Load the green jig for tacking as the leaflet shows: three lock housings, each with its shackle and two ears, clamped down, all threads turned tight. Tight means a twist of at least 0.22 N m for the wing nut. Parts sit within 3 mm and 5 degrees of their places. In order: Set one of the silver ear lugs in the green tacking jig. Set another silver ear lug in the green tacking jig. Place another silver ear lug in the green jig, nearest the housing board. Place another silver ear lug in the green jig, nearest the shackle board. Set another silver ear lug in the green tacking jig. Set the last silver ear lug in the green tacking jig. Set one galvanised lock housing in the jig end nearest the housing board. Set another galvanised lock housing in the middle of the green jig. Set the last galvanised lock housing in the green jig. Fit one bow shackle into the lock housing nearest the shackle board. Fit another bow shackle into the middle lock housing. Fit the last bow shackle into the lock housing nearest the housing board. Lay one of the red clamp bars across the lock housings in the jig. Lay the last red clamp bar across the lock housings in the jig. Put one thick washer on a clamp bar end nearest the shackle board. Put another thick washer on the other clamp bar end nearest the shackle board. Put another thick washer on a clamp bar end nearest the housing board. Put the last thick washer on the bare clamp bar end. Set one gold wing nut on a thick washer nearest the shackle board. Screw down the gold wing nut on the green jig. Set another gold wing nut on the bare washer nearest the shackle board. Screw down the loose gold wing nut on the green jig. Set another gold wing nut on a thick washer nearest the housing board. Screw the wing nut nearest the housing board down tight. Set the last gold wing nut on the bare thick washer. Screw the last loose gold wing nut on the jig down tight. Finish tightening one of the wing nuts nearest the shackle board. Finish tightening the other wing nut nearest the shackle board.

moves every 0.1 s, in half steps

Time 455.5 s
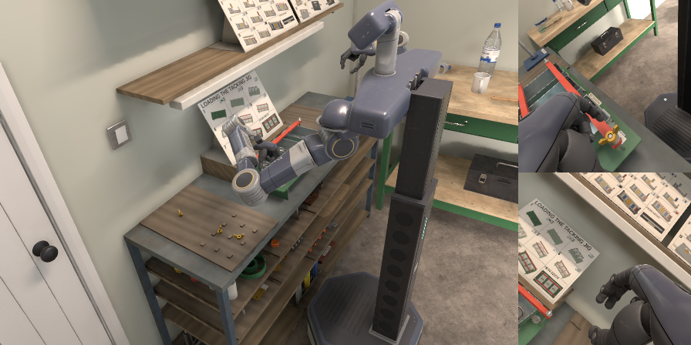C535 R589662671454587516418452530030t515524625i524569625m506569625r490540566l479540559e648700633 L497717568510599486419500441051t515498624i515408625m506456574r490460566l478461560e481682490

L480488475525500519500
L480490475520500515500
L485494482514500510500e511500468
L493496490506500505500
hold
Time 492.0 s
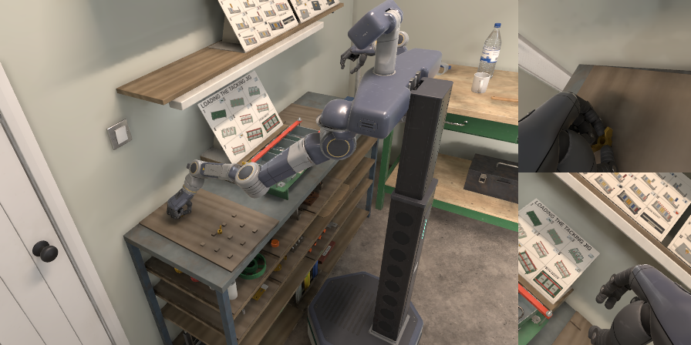C535 R589662671454587516418452530030t515524625i524569625m506569625r490540566l479540559e648700633 L403760554500600500594500533005t517469607i518442609m507457574r490460566l479461559e483688508

Lt501495497i501505496m500500498r500500498l500500498
Lt501490494i502509493m500500497r500500497
Lt501489494i502511493m500500497r500500497l500500497
Lt500489495i502513493m500500497r500500497
L503490498m500500497r500500497l501499498
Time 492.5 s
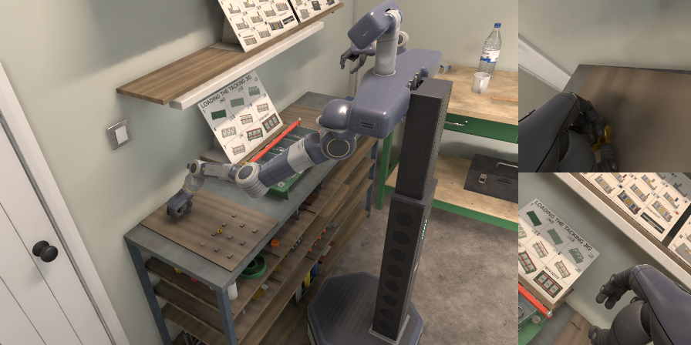C535 R589662671454587516418452530030t515524625i524569625m506569625r490540566l479540559e648700633 L403760554500600500594500533004t518468606i518441608m507457571r490460563l479461557e483688508

L502482499m500500497r500500497l501499498
L500474497i503513492m500500497r500500497l501499498
L502466499m500500497l500500498
L508448501m500500497r500499497l500500498
L515432507
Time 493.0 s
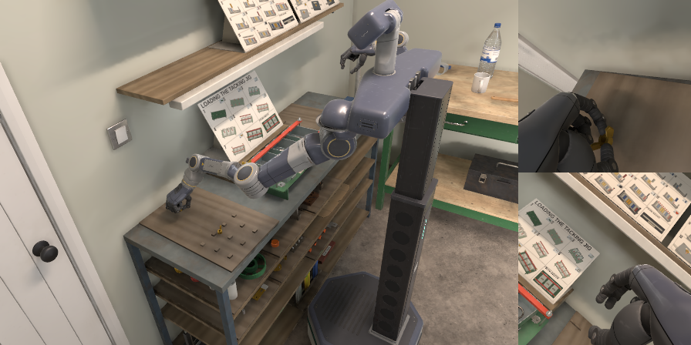C535 R589662671454587516418452530030t515524625i524569625m506569625r490540566l479540559e648700633 L403751554500600500595500533004t518467607i521442609m507457566r490460559l479460553e482686505

L529420516500504500500m500499497l500499498e488476476
L547416528500510500500e490476475
L561424538500516500500t501489494r499499499e492482481
L570434544499518498500e496488488
L576444549499522498500e497492495
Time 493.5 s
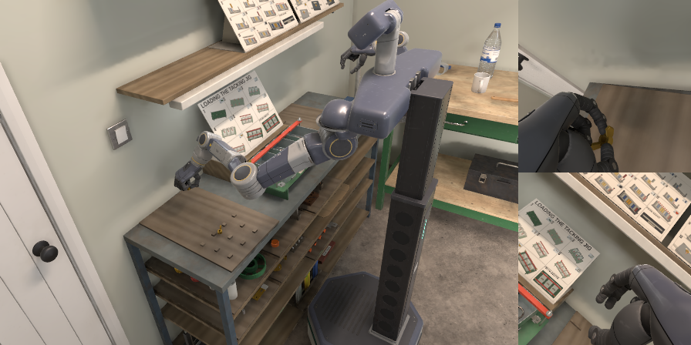C535 R589662671454587516418452530030t515524625i524569625m506569625r490540566l479540559e648700633 L416731563500600500597500523004t518467607i522442609m507456563r490459557l479459551e480681498

L578450552500524500500m500499499r500498499l500499499e496490501
L582458555500526500500e496492508
L584462556500526497500e496494512
L585468555500528497500e497494517
L585470555500530500500e497494520
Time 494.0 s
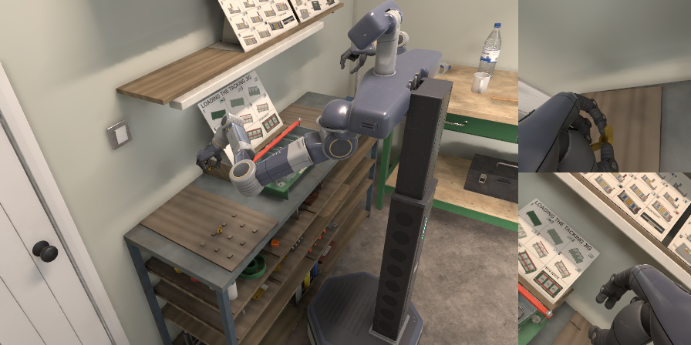C535 R589662671454587516418452530030t515524625i524569625m506569625r490540566l479540559e648700633 L438720578500600500600500499004t518467606i522442609m507455562r490457556l478458551e479679500

L585472555500532500500e497494524
L586476557502534499500e498494528
L586478557502534499500e497490534
L588480556500534500500
L588482556499536498500
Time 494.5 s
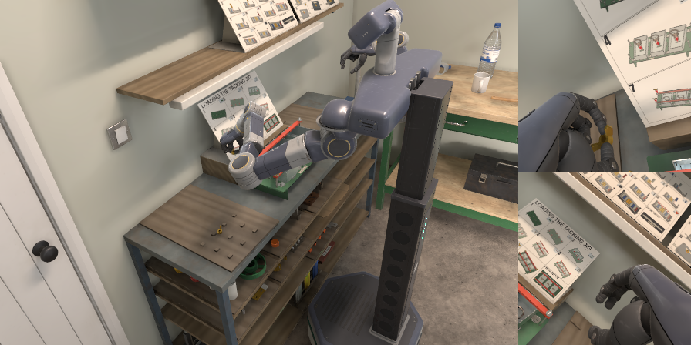C535 R589662671454588516418452530030t515524625i524569625m506569625r490540566l479540559e648700633 L462714594499600500595501468004t518467606i522442609m507455562r490457556l478458551e478677508

L586484557499536498500
L586486557502536499500e502490545
L589486557502536499500e503488547
L588488556500536500500t502490495i500514491e507490551
L588490556502536499500e511492554
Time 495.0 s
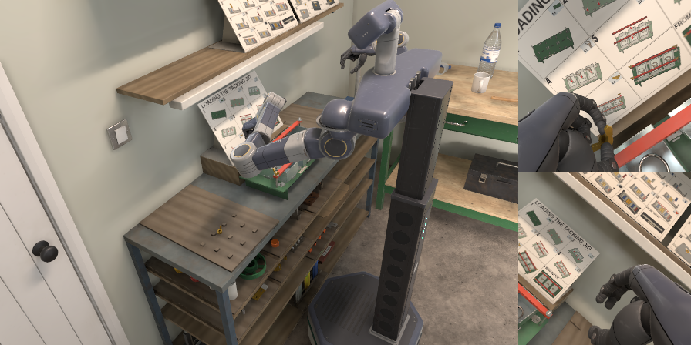C535 R589662671454587516418452530030t515524625i524569625m506569625r490540566l479540559e648700633 L486710610500600499578500438004t518467607i520441609m507455562r490457556l478458551e479675521

L586492557502536499500e514492554
L586492557500536500500i503513492e516494555
L586494557500534500500e520490559
L588496556502534499500
L588496556502532499500
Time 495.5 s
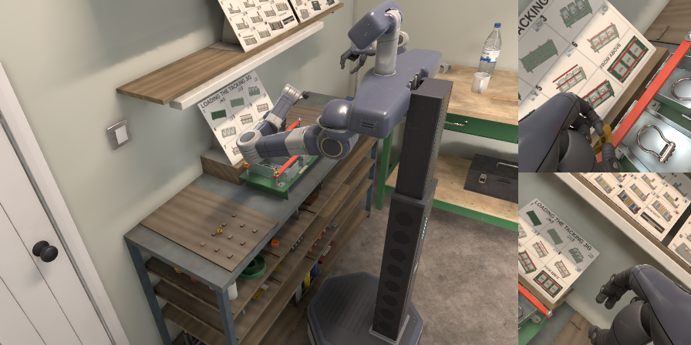C535 R589662671454588516418452530030t515524625i524569625m506569625r490540566l479540559e648700633 L509709626500600499554499416005t520468607i518442609m507455562r490457556l478458551e484673537

L588496556502530499500
L588500556502530499500e538492561
L588502556501528502500e539486558
L588504556501526502500e547490560
L588506556502524499500t499489494e553494558
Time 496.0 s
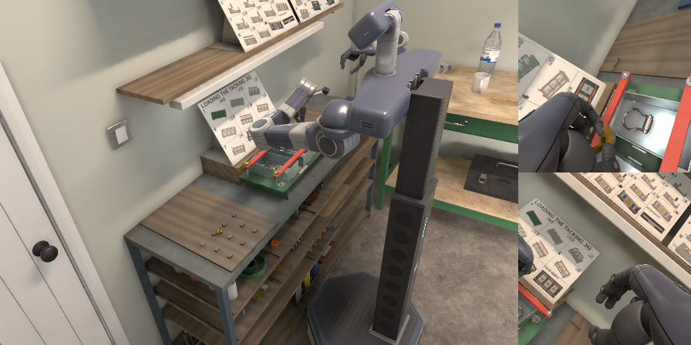C535 R589662671454587516418452530030t515524625i524569625m506569625r490540566l479540559e648700633 L533709642499600499529499404005t520468607i518442609m507455562r490457556l478458551e495670554

L586508557502522499500e559496556
L586510557502520499500e564492556
L587514554502518499500
L583518552502516499500
L571526545
